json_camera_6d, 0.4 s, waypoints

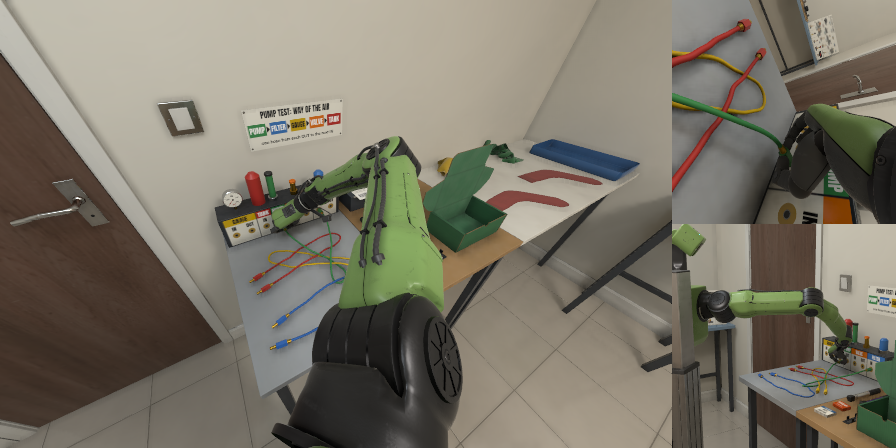R -189 17 808, -29 36 89, -85 33 -41, 3, tips 19 34 106, 19 58 107, 7 45 63, -11 43 56. Base. Head -69 40. Camera 571, 0 -76 -64
{"arm": {"position": [-0.189, 0.017, 0.808], "rotation": [0.437, 0.875, -0.210, -0.853, 0.329, -0.405], "gripper": 0.003, "thumb": [0.019, 0.034, 0.106], "index": [0.019, 0.058, 0.107], "middle": [0.007, 0.045, 0.063], "ring": [-0.011, 0.043, 0.056]}, "base": [0.000, 0.000, 0.000], "head": [-1.199, 0.700]}

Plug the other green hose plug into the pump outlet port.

{"arm": {"position": [-0.193, 0.010, 0.816], "rotation": [0.452, 0.872, -0.186, -0.866, 0.379, -0.327], "gripper": 0.000, "thumb": [0.019, 0.042, 0.101], "index": [0.020, 0.050, 0.103], "middle": [0.007, 0.045, 0.063], "ring": [-0.011, 0.044, 0.056]}, "base": [0.000, 0.000, 0.000], "head": [-1.198, 0.700]}
